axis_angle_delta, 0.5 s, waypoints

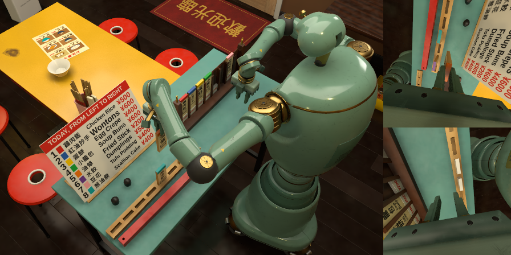R 314 95 947, 0 0 -100, -97 -24 0, 31. L 308 518 1066, 0 1 -100, 97 24 0, 11. Base. Camera -372 894 2119, 47 -36 -80, -60 -80 1

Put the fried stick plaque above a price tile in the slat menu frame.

right position: -4.9 -0.2 -6.9; rotation: -0.85 0.51 -0.16 0.5
left position: 3.9 -12.1 1.5; rotation: -1.00 -0.02 0.00 0.9; gripper: 0.0
base: 0.0 0.0 0.0
